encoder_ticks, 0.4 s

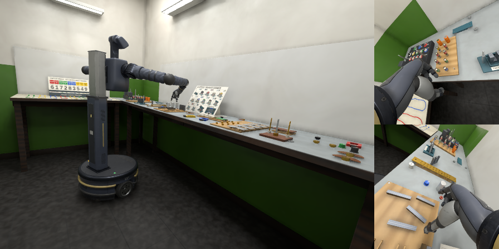R joints 61 73 -61 87 119 -75 -54, 481 -367 916, -16 10 -98, 42 91 3, 71, tips 15 -12 123, 15 105 124, 7 44 74, -10 40 66, -21 39 59. L joints 79 90 -64 124 73 -75 44, 456 396 1027, 0 -1 -100, -99 -14 0, 19, tips 15 -23 124, 15 -71 125, 7 -44 75, -10 -40 66, -22 -39 60. Torso joints 649. Base. Camera -948 -1437 1025, 83 52 -19, 54 -84 8
2741,2877,1353,3043,3400,1190,1434,71,15,-12,123,15,105,124,7,44,74,-10,40,66,-21,39,59,2942,3068,1322,3458,2881,1197,2550,19,15,-23,124,15,-71,125,7,-44,75,-10,-40,66,-22,-39,60,649,0,0,2048

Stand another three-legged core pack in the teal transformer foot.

2692,2961,1391,2950,3442,1141,1178,71,15,-12,123,15,105,124,7,43,73,-10,41,66,-21,38,59,2942,3068,1321,3458,2880,1197,2550,19,15,-23,124,15,-71,125,7,-44,75,-10,-40,66,-21,-39,60,649,0,0,2048
